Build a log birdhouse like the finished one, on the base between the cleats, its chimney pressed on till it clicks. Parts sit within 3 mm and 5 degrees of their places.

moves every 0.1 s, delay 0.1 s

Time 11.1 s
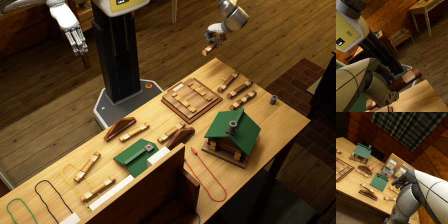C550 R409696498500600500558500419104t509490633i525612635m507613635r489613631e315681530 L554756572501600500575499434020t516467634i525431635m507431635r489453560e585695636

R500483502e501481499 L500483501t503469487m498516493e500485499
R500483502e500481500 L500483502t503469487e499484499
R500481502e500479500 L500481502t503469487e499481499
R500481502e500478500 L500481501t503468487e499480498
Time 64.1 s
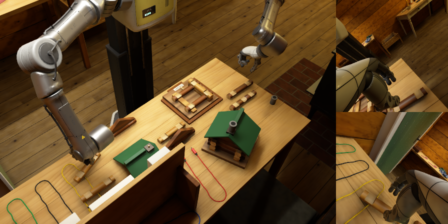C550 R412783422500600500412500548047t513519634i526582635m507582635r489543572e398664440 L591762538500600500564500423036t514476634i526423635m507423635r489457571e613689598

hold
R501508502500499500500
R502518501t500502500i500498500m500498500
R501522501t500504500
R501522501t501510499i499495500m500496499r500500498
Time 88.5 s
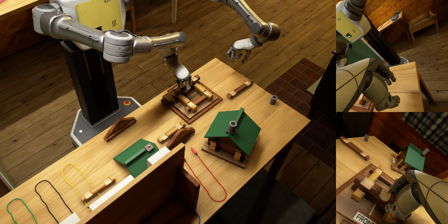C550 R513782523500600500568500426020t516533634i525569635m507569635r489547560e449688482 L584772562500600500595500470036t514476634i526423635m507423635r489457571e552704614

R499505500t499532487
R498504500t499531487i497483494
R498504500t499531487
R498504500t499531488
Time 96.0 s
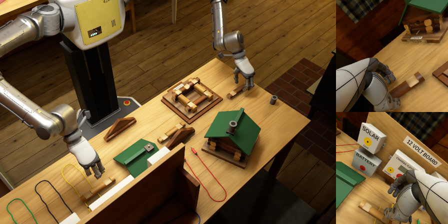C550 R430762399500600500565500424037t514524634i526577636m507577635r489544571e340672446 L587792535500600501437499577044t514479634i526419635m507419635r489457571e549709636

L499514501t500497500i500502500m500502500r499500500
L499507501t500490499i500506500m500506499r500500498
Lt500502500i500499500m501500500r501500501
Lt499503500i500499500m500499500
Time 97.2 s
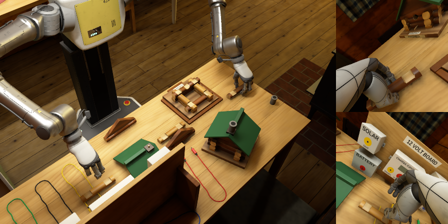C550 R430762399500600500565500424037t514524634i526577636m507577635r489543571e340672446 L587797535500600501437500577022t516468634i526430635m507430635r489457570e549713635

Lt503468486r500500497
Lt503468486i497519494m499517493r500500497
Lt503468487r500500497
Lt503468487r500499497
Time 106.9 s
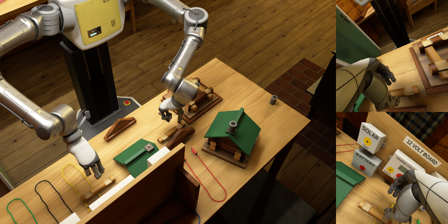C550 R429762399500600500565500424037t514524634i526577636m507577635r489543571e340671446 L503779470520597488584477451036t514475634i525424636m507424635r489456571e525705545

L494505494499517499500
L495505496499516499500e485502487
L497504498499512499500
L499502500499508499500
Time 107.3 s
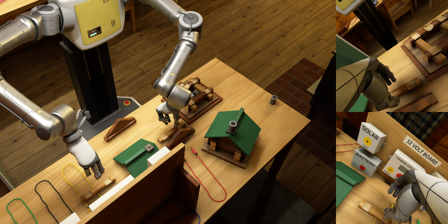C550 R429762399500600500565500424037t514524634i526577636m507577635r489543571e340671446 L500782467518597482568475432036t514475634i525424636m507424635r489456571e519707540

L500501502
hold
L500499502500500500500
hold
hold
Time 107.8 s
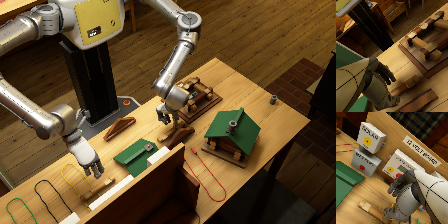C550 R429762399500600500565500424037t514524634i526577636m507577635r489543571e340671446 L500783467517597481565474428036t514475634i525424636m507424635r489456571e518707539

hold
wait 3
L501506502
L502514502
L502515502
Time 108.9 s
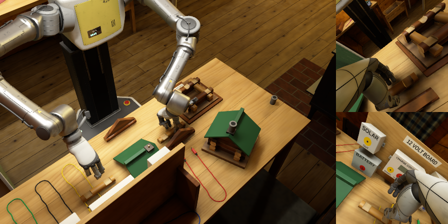C550 R429762399500600500565500424037t514524634i526577636m507577635r489543571e340671446 L501791467517597481565474428036t514475634i525424636m507424635r489456571e516712539

L500510502
L500509502
L499508502
hold
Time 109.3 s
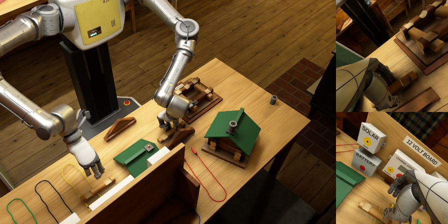C550 R429762399500600500565500424037t514524634i526577636m507577635r489543571e340671446 L501795467517597481565474428036t514475634i525424636m507424635r489456571e515715538

L500501502
Lt500497500i500503500m500503500
Lt501494500i501507500m500507500
L501500501t501491500i501510500m500510500
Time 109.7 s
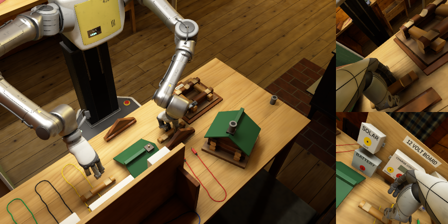C550 R429762399500600500565500424037t514524634i526577636m507577635r489543571e340671446 L500796467517597481565474428033t515474634i525426635m507425635r489456571e515716538

Lt502490500i500505500m500507500
Lt500501500i500501500m501500500
Lt501487496i498506498m500505497r500500499
Lt503474490i498513495m499512494r500500497
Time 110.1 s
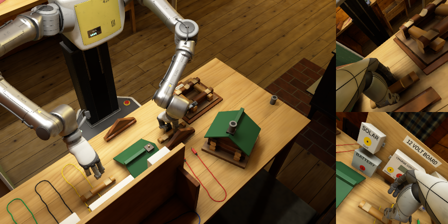C550 R429762399500600500565500424037t514524634i526577636m507577635r489543571e340671446 L501796467517597481565474428024t515471635i526430636m507430636r489456571e515716538

Lt504464485i497518493m499517492
Lt504466486r500500497
Lt503467486i497519493m499517492r500500497
Lt503467486r500500497
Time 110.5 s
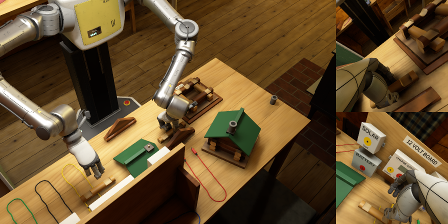C550 R429762399500600500565500424037t514524634i526577636m507577635r489543571e340671446 L501796467517597481565474428021t516468633i525431635m507431635r489456567e515716538

Lt503467486r500500497
Lt503468486r500499497
L500494502t503468486r500499497e498495497
L500484502t503468486r500499497
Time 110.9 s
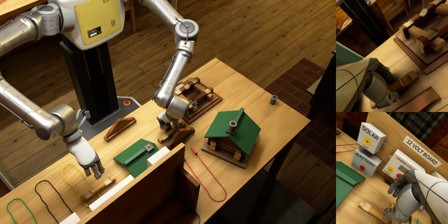C550 R429762399500600500565500424037t514524634i526577636m507577635r489543571e340671446 L501796467517597481565474428021t516468633i525431635m506431635r489456564e515716538

L500474503500496500500t503468487r500499498
L501468505500489500500t503468487r500499498
L504465509500484501500t503468487r500498499
L507465513501481501500t502468487e518480515
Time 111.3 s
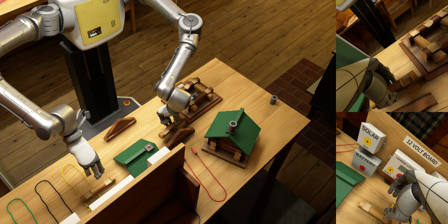C550 R429762399500600500565500424037t514524634i526577636m507577635r489543571e340671446 L501785468520597483572474436021t516468633i525431635m506431635r489454561e519709540

L510468518501481501500t502468487e521481519
L513471522500481501500t502468487e524484524
L514475526501481502500t502468487e525485529
L515478528501481502500t502468487
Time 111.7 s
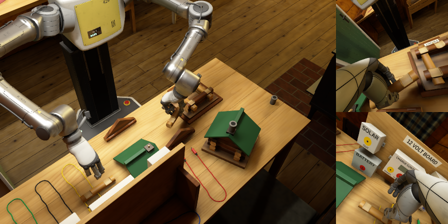C550 R429762399500600500565500424037t514524634i526577636m507577635r489543571e340672446 L506771477523597489588475459021t516468633i525431635m506431635r489453560e530701550

L517481529501481501500t502468487
L517484530500481501500t502468487
L518486531500481502500t502468487
L518488532500481502500t502468487e518491538
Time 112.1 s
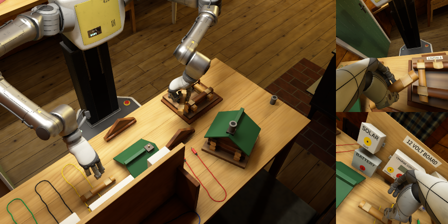C550 R429762399500600500565500424037t514524634i526577636m507577635r489543571e340671446 L513764489523597496596477486021t516468633i525431635m506431635r489453560e540695566

L518490532500481501500t501468487e515488537
L519492533500481501500t501468487
L519495533500481502500t501468487
L519498533500481502500t501468487
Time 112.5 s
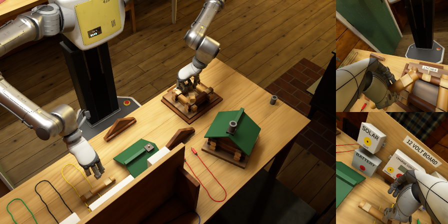C550 R429762399500600500565500424037t514524634i526577636m507577635r489543571e340671446 L521760503522598503596478515021t516468633i525431635m506431635r489453560e548690585

L519501533500481501500t501468487
L519504533500482501500t501468487i498519493e505495539
L518509532500482502500t501468487
L517514530500481501500t501468487
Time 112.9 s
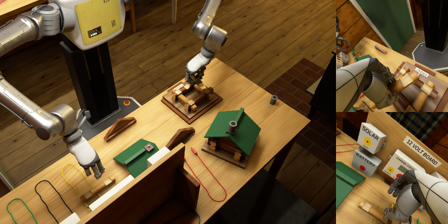C550 R429762399500600500565500424037t514524634i526577636m507577635r489543571e340671446 L530761518518598508589480542021t516468633i525431635m506431635r489453560e551687604

L515520525500482501500t501468487
L510525518500483501500t500468487
L505525510500487500500t500468487
L501521504t500468487
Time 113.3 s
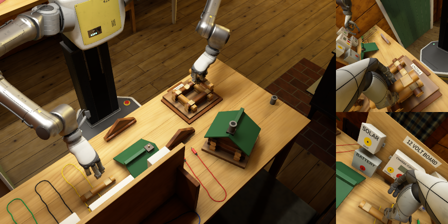C550 R429762399500600500565500424037t514524634i526577636m507577635r489543571e340671446 L535771527514598513574481564021t516468633i526431635m506431635r489453560e552689617

L500514501499499500500t500468487
Lt500468487
Lt500468487
Lt500468487
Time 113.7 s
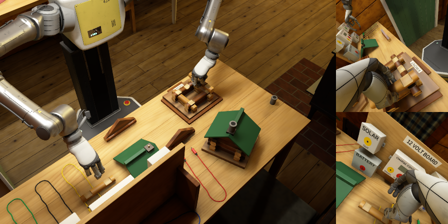C550 R430762399500600500565500424037t514524634i526577636m507577635r489543571e340671446 L535776528513598513573482566021t516468633i526431635m506431635r489453560e552693618

Lt500468487
Lt500468487
Lt500468487
Lt500468487
L499500500t500468487
Lt499468487
L500499501t499468487
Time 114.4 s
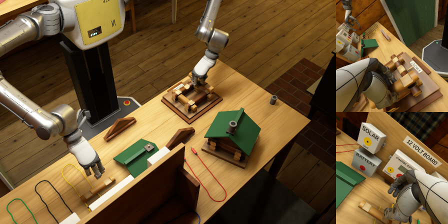C550 R429762399500600500565500424037t514524634i526577636m507577635r489543571e340671446 L535776527513598512573482566021t516468633i526431635m506431635r489453560e552693618

Lt499468487
Lt499468487
L499501502500499500500t499468487
L500504503t499468487
L500505503500499500500t499468487
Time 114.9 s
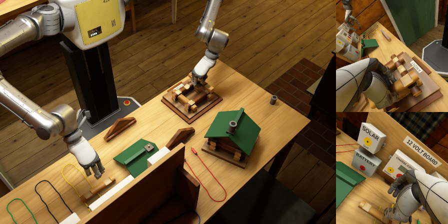C550 R429762399500600500565500424037t514524634i526577636m507577635r489543571e340671446 L535776527513598513572482567021t516468633i526431635m506431635r489453560e552693618

L500505502t499468487e500499498
L499505502t499468487e500499497
L500504501t499468487e500502496
L500504501t499468487e501505497
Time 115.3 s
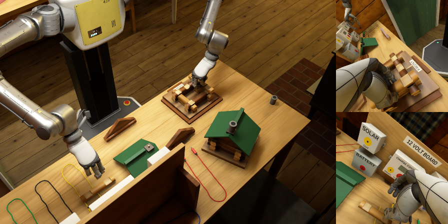C550 R429762399500600500565500424037t514524634i526577636m507577635r489543571e340672446 L535779528513598513572482567021t516468633i526431635m506431635r489453560e552693618

Re503500498 L499504501t499468487
L499504501t499468487
L499504501t498468487
L500500500t498473490i498516495m500515494
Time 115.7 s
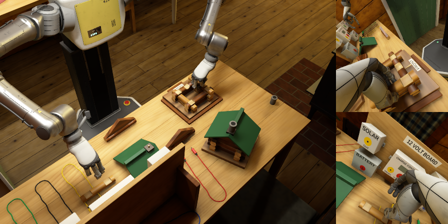C550 R429762399500600500565500424037t514524634i526577636m507577635r489543571e340672446 L535782528513598513572482567021t516468633i526431635m506431635r489453560e552695618

L500501501t499488497i499507498m500506498
Lt500501500i500499500m499500500
Lm499500500
Li500499500m500499500
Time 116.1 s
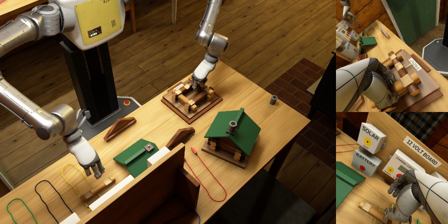C550 R429762399500600500565500424037t514524634i526577636m507577635r489543571e340672446 L535782528513598513572482567023t515469634i526431635m507430635r489453560e552695618

Lt500500499i500499500
Lt500501500i500498500m500498500
Lt499505500i500494500m500494500r500501502
Lt499506501m500493500r500502506
Lm500495500r500503507
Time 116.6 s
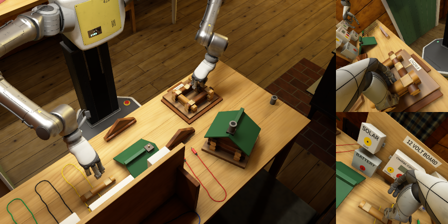C550 R429762399500600500565500424037t514524634i526577636m507577635r489543571e340672446 L536782528513598513572482567027t515471633i526428635m506428635r489453560e552696618

Lt500502501m500499500r500502507
Lr500501505
hold
Lr500500502
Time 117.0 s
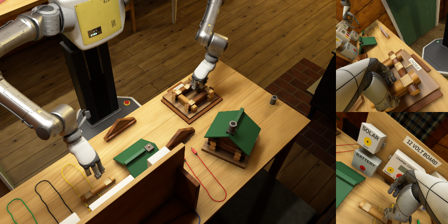C550 R429762399500600500565500424037t514524634i526577636m507577635r489543571e340672446 L536782528513598513572482567037t514476634i526423636m507423635r489456569e552696618

hold
Ri500501500m500501500 L499498501
R498506500t500498500i500502500m500502500 L499492501
R496515498t500499500i500501500m500501500 L500484502e500491499
R495521497t499497500i500503500m500503500e508509495 L503474504499498500500e499485505
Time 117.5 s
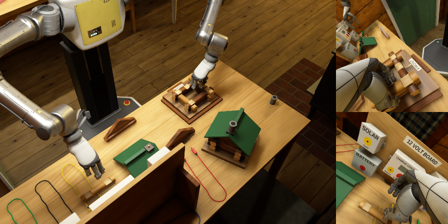C550 R429763399500600500565500424038t514524634i526578636m507578635r489543571e340672446 L535781528513598513572482567037t514476634i526423636m507423635r489456571e552695618

R495524497t500499500i499500500m500501500 L507467506499495501500e498484510
R496527498499501500500t499497500i500504500m500503500 L518471514499491502500e496485522
R498526499m500503500 L531478523497487502500
R499525501 L539487528497484503500
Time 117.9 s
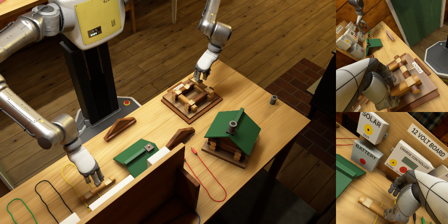C550 R428772397500600500565500424042t514522634i526579636m507580635r489543571e343676444 L538770530512599512568483571037t514476634i526423636m507423635r489456571e551687625

R500518501 L541491529497483503500
R500511501t500499500 L541494529497484502500
L541495529496484501500
L540497529496484501500e492495522
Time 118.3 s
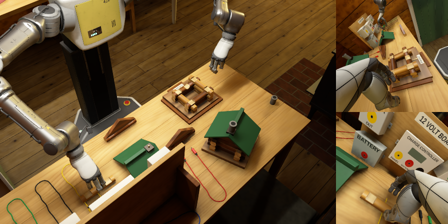C550 R427783397500600500564500423047t513520634i526583636m507583636r489543571e346680443 L557764543505600509547490588037t514476634i526423636m507423635r489456571e547684640

L540498530496484501500e493495518
R499499501 L539500529496485501500e494498515
L536502526497485501500e495500512
L529504521498488500500e497501507
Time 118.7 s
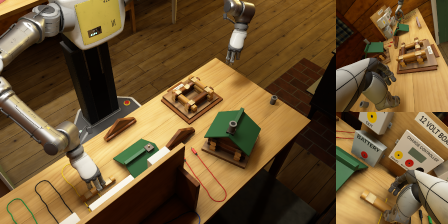C550 R427783397500600500564499423048t513519634i526583636m507583636r489543571e346680443 L575764555501600503525497597037t514476634i526423636m507423635r489456571e543682649

L520505515498492499500
L509504508499495499500
L502501503
L499500501500500500500
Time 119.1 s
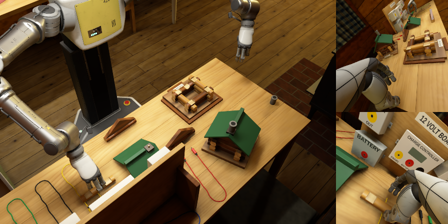C550 R427783397500600499564500423048t513519634i526583636m507583636r489543571e346680443 L584766562500600500511500599037t514476634i526423636m507423635r489456571e542683652

L499499500
hold
hold
hold
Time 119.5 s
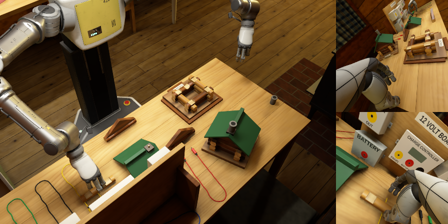C550 R427783397500600499564500423048t513519634i526583636m507583636r489543571e346680443 L584766562500600500511500599037t514476634i526423636m507423635r489456571e542683652

hold
L498499500
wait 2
R500509500
R500519500501499500500t500502500i500497500m500498500
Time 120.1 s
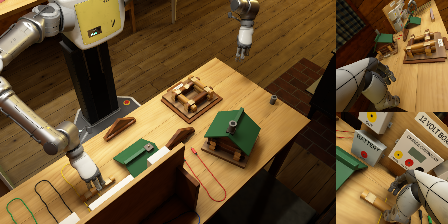C550 R427783397500600499564499423048t513519634i526583636m507583636r489543571e346680443 L584766562500600500511500599037t514476634i526423636m507423635r489456571e542683652

R500524500t500504499
R499524500500499500500t501510499i499495499m500495499r500500498
R499520501t500502500i500498500m500497500r500500501
R499514501t500503499i500496499m500497499r500500501
